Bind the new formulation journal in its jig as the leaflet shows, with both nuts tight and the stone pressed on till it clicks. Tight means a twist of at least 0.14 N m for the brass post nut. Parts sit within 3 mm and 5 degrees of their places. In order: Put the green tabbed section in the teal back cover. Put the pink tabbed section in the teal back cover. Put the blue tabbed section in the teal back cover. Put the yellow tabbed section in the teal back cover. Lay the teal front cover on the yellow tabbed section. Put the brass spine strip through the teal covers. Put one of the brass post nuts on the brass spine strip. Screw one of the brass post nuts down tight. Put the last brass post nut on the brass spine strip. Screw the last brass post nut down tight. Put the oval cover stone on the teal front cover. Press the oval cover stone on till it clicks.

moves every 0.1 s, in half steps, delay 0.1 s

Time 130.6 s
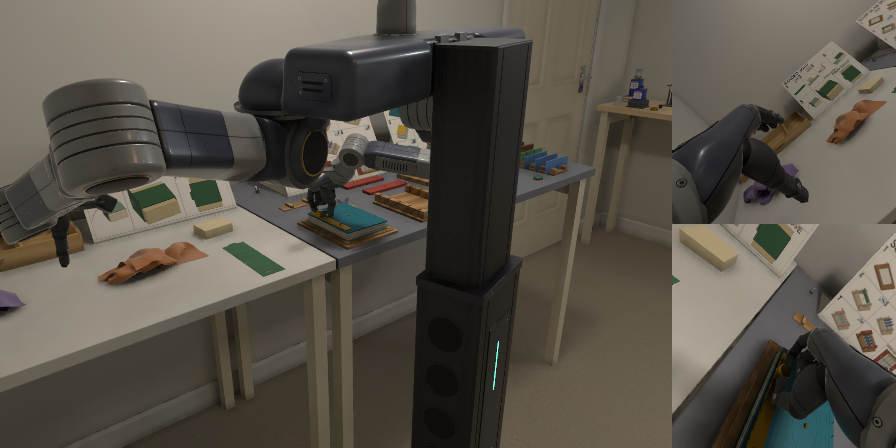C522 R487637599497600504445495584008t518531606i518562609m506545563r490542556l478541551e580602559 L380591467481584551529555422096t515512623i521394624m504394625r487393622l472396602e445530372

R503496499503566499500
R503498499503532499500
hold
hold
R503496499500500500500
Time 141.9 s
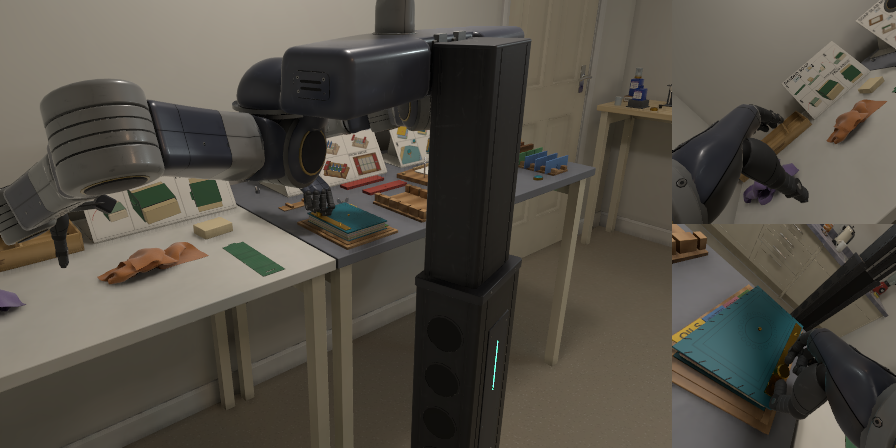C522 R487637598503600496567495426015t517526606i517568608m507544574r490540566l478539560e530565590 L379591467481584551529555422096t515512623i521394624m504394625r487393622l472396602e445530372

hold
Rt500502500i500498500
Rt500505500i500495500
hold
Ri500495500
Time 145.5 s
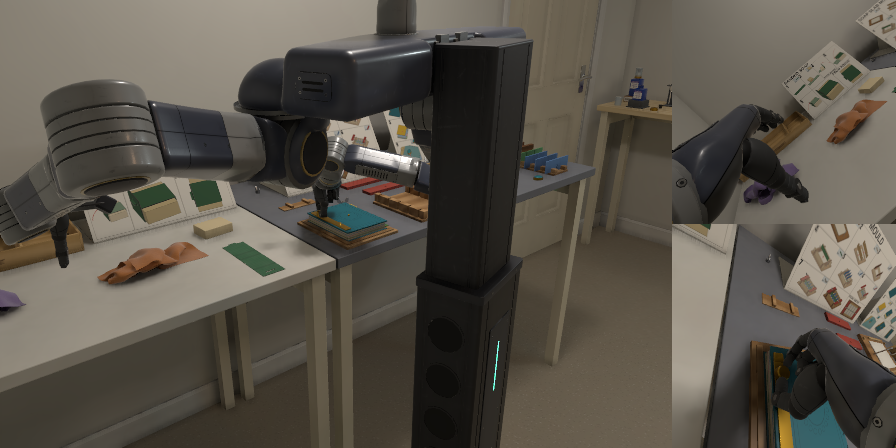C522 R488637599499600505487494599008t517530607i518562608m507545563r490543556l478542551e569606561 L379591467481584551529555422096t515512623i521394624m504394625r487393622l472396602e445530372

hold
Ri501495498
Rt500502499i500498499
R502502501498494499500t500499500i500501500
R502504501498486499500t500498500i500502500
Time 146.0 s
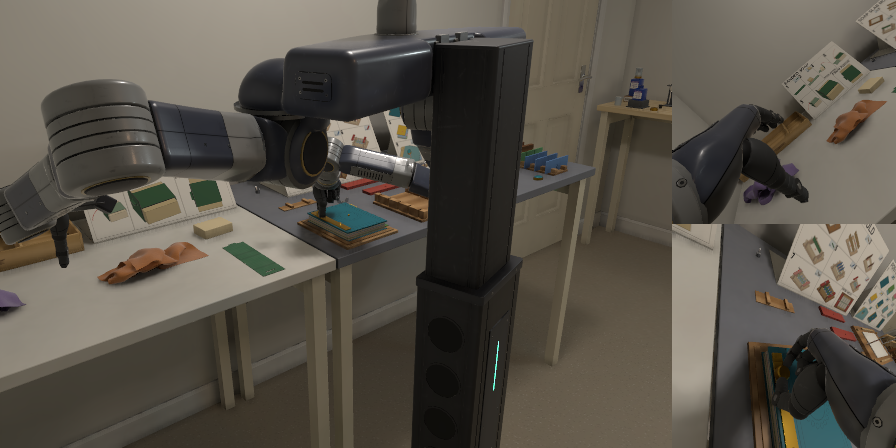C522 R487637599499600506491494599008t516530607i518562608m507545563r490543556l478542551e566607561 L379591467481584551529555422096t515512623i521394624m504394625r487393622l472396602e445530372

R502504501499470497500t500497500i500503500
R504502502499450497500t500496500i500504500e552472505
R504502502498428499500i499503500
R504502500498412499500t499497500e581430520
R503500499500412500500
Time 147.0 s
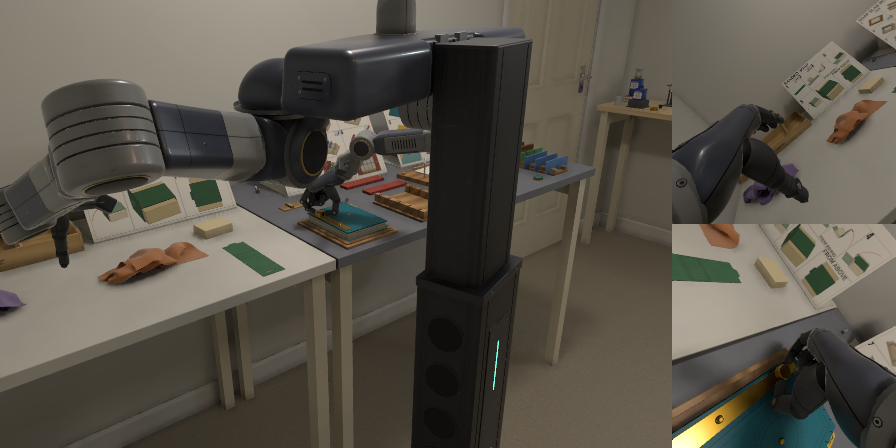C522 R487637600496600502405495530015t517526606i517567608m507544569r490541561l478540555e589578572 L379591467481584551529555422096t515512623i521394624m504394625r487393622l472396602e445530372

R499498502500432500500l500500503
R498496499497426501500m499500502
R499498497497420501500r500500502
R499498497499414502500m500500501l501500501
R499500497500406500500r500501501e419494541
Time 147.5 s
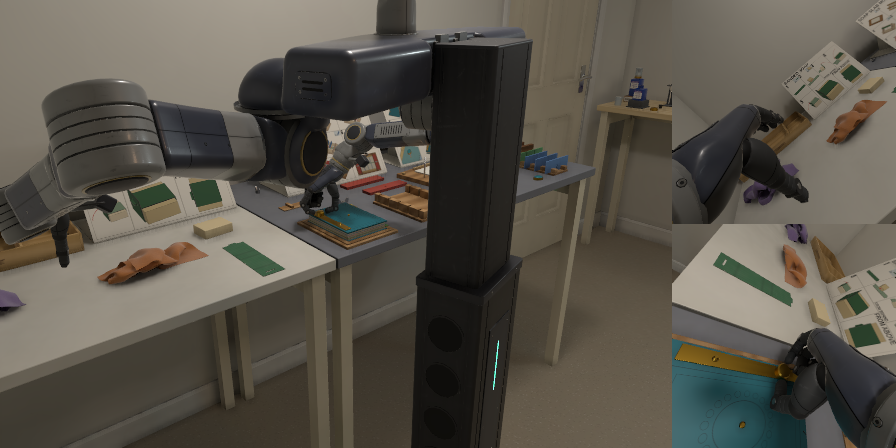C522 R487637600496600498408495462015t517526606i517568608m506544574r490539565l478539559e581575579 L379591467481584551529555422096t515512623i521394624m504394625r487393622l472396602e445530372

R499500497500402500500r500501501
R499498497500400500500e393476541
R502498496502400501500
R503500497503400499500e390474523
R503500497501402498500
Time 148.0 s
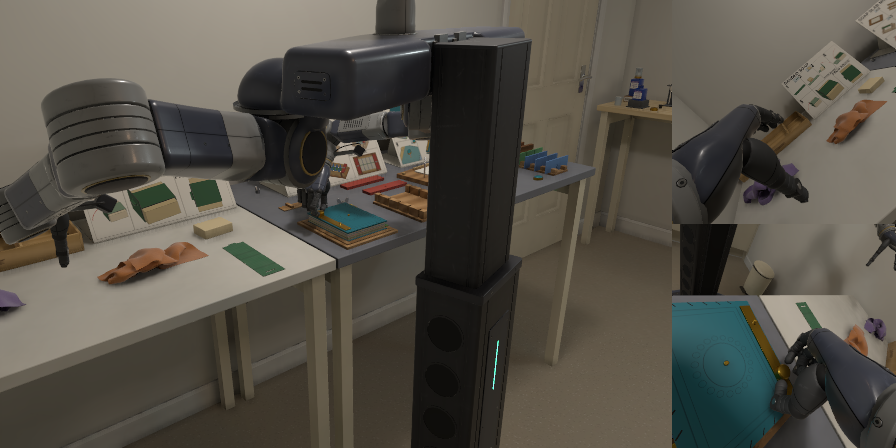C522 R486637599498600495476495403015t517526606i517568608m506544574r490540566l479539560e556572589 L379591467481584551529555422096t515512623i521394624m504394625r487393622l472396602e445530372

R503498499501402498500e400474505
R503500499503402499500
R503500499503412499500
R504500500501430498500e454482496
R504498500501460498500
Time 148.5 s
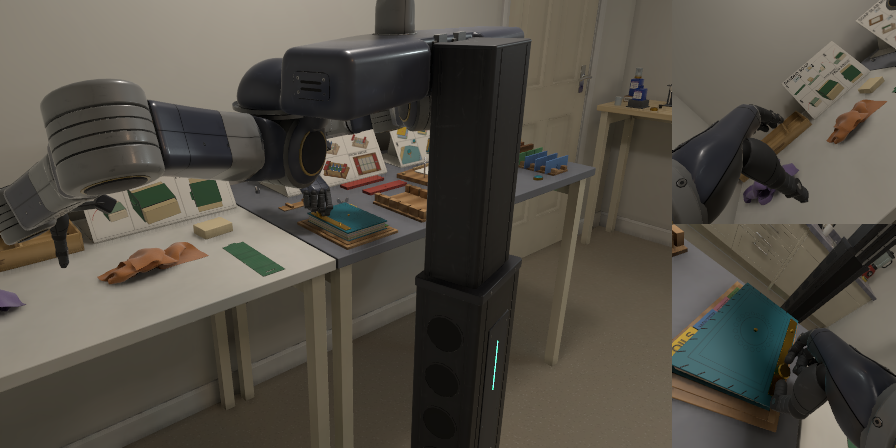C522 R486637598503600495560495420015t517526606i517568608m506544574r490540566l479539560e532566591 L379591467481584551529555422096t515512623i521394624m504394625r487393622l472396602e445530372

hold
hold
hold
Rt501504500i501496500
Rt501505500i501495500
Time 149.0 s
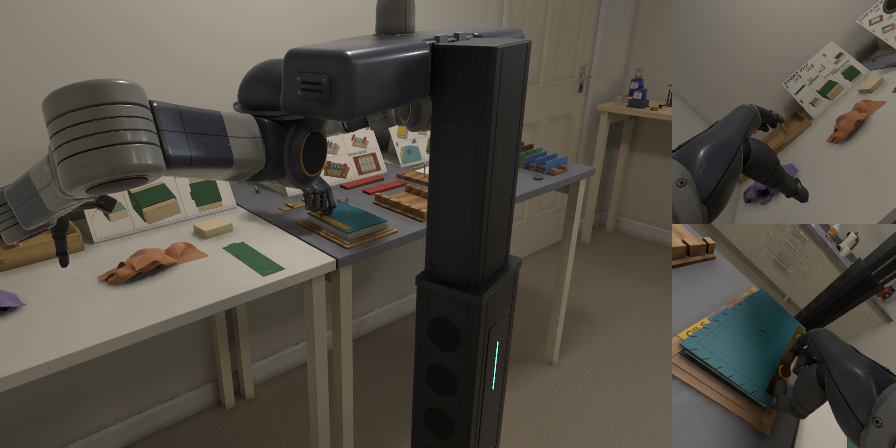C522 R487637599504600496568495427015t517526606i517568608m506544574r490540566l479539560e529564590 L379591467481584551529555422096t515512623i521394624m504394625r487393622l472396602e445530372

R503500499
hold
Rt500497500
Rt500500499i500497499m500500499r500500499l500500499
Rt500503498i500495498m500500497r500500497l500500497
Rt500505498i500494497
Rm500500497r500500497
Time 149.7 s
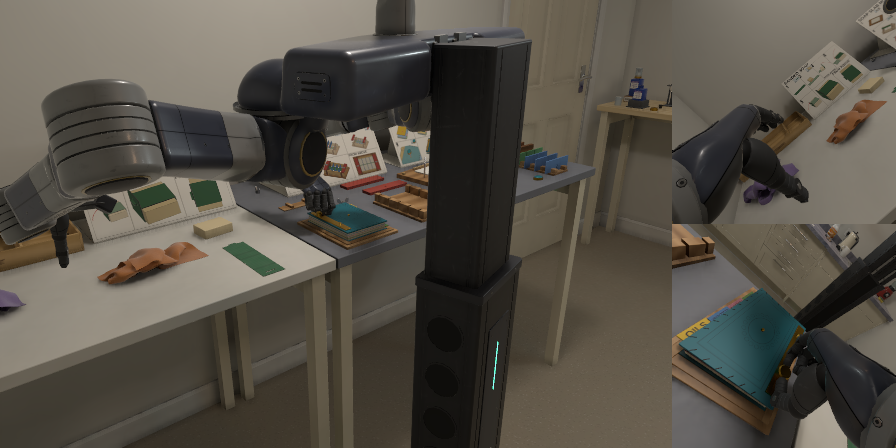C522 R487637598504600496568495427009t517530606i518563608m507544573r490540565l479540559e529564590 L379591467481584551529555422096t515512623i521394624m504394625r487393622l472396602e445530372

Rt500505498i501493497m500500497r500500497l501500498
R500500500500504500500m500500497l501501498
R500500500500528500500t500504499i501494498m500500497r500500497l501501498
R500500500500558500500t501503499m500500497r500500497l500500498
R502502501499582502500m500500497l500500498e550516504
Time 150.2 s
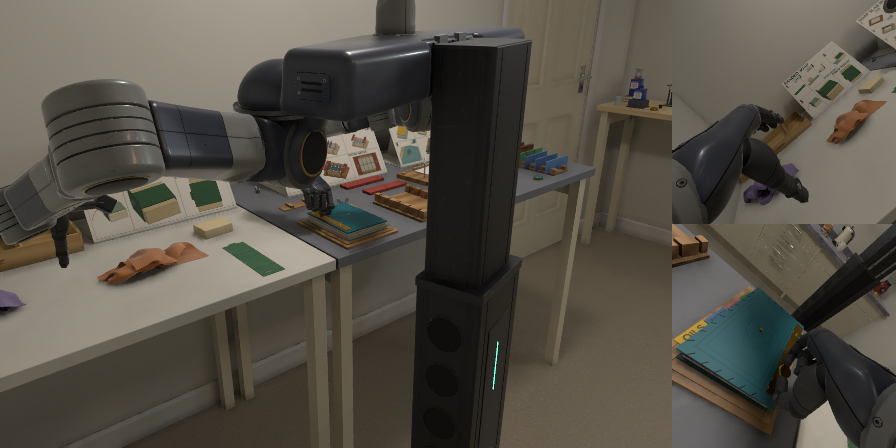C522 R487637599504600496561495421008t517531606i518563608m507544568r490540561l479540555e531565590 L379591467481584551529555422096t515512623i521394624m504394625r487393622l472396602e445530372

R502502501501596503500t501504498i501493497m500500497r500501497l500500498
R501502503500600500500t500505498m500500497l500501498
R503502503500602500500e597526492
R503502503500602500500m500501498r499501499l500501499
R503502503500602500500l500501499e610524471
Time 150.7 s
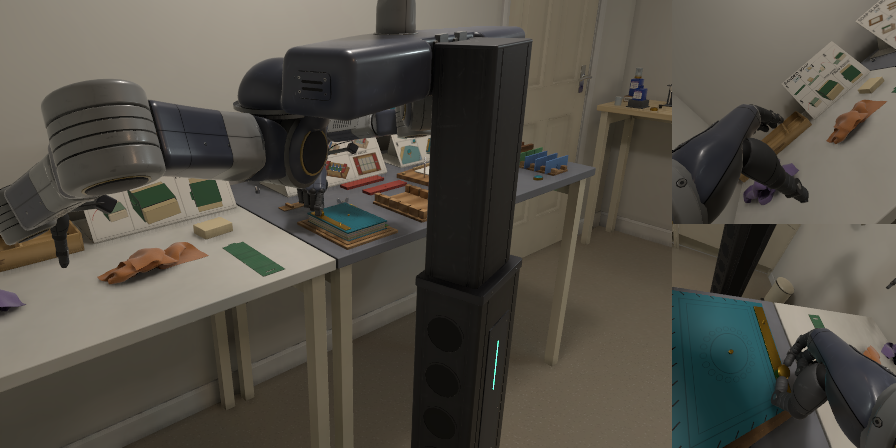C522 R486637599499600495479495402008t517531606i518563607m507544564r491541557l479541552e552571590 L380591467481584551529555422096t515512623i521394624m504394625r487393622l472396602e445530372

R503502503499602502500
R503502503499602502500r500502499e602518455
R504502502500598500500
R504504500502592501500e573494462
R504504500502582501500
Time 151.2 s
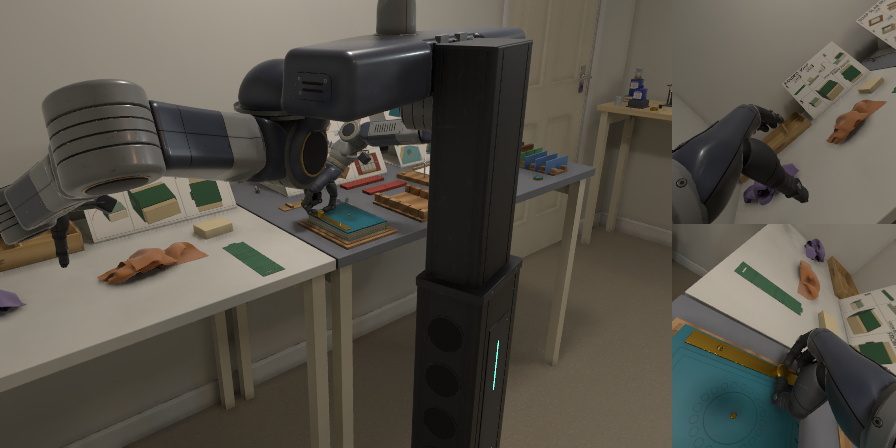C522 R486637600496600498408495461008t517531607i518562607m507545563r490543556l478542551e579576580 L379591467481584551529555422096t515512623i521394624m504394625r487393622l472396602e445530372

R504504500500572500500
R503504499500566500500e523492486
R503504497500564500500e517528475
R503504497499562502500
R503504499500560500500
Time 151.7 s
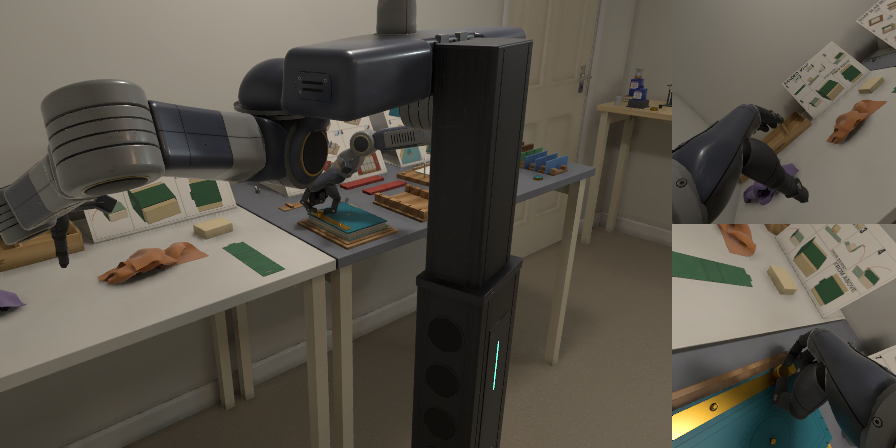C522 R487637600496600501404495529008t517530607i518562607m507545563r490543556l478542551e589574574 L379591467481584551529555422096t515512623i521394624m504394625r487393622l472396602e445530372

R501504498501564498500t502506497i501495499
R501504498501570498500
R501504498502580501500
R500504500502590501500
R500504500501588498500
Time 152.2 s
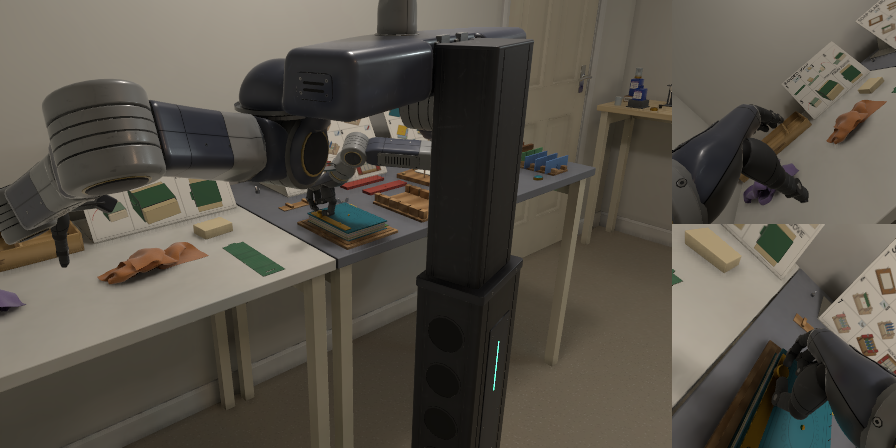C522 R488637600497600504441495581008t517530607i518562607m507545563r490543556l478542551e583595564 L380591467481584551529555422096t515512623i521394624m504394625r487393622l472396602e445530372

R500504500501576498500e418544498
R500504500501546498500
R500504500501518498500
hold
hold
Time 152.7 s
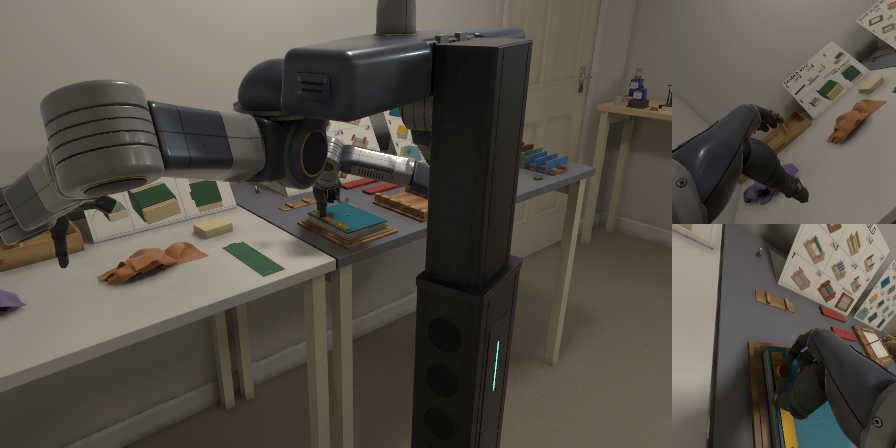C522 R488637599499600506492494600008t516530607i518562607m507545563r490543556l478542551e567606562 L379591467481584551529555422096t515512623i521394624m504394625r487393622l472396602e445530372

R501504503t502505497i500496499
R501504503500498500500t501502499i500498500
R501504503500492500500t500499500i500501500
R501504503500482500500t500498500i500502500
R501504503498464499500t500496501i500504500
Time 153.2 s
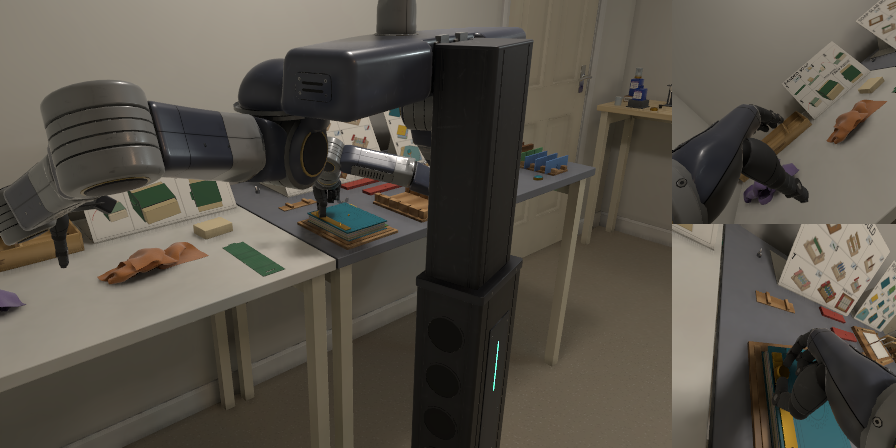C522 R488637599499600506490494599008t516530607i518562607m507545563r490543556l478542551e567606562 L379591467481584551529555422096t515512623i521394624m504394625r487393622l472396602e445530372

R501502503501444498500t500495501i500504500e557468505
R501500503501422498500
R504500502500406500500t499498499e583418525
R504500500499408502500
R503500499499418502500t500501499i499501500m500499504r500499502l500499501
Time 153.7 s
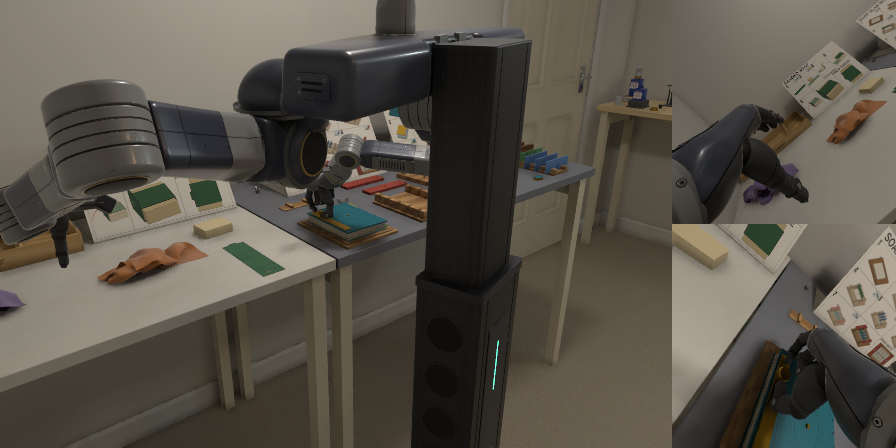C522 R487637600497600504436495576016t516525607i518567607m507545563r490543556l478542551e583594565 L379591467481584551529555422096t515512623i521394624m504394625r487393622l472396602e445530372

R501498498499426502500t501501500m500498507r500498506l501498505
R502498501500432500500m500498508r500499505l500499504
R501498503500436500500m500500506r500499503l501497504
R501498503499436502500m500501505r500498504l501498503
R500498500499428502500l501499503
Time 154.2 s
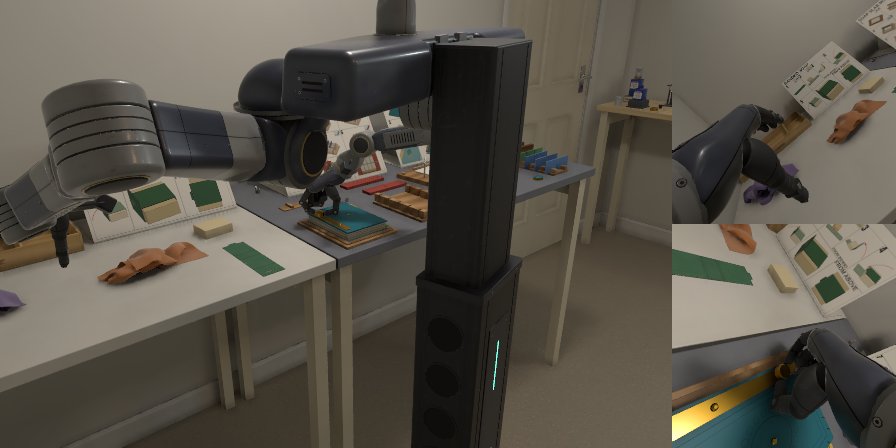C522 R487638600496600501402496518015t517526607i517567607m507543571r490541561l478540555e588571576 L379591467481584551529555422096t515512623i521394624m504394625r487393622l472396602e445530372

R499498497499418502500l500500502
R499498497499408502500r500500502
R500500496500400500500l500500501e415502542
R500500496500394500500
R499498497500392500500r500501501l500501501e385476544
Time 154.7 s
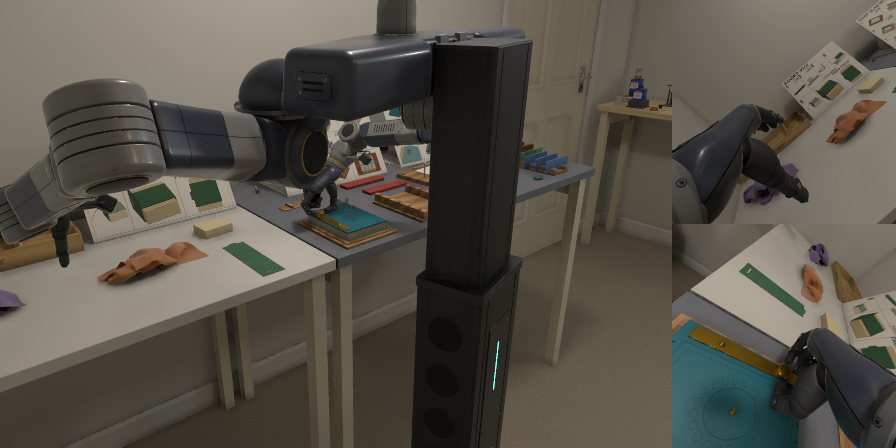C522 R487637599496600497419495441015t517526607i517567607m507544574r490539565l479538558e574575583 L380591467481584551529555422096t515512623i521394624m504394625r487393622l472396602e445530372

R501498498500392500500
R503500497503392499500e380470525
R503500497503392499500
R503498499503392499500e396470503
R503500497501400498500
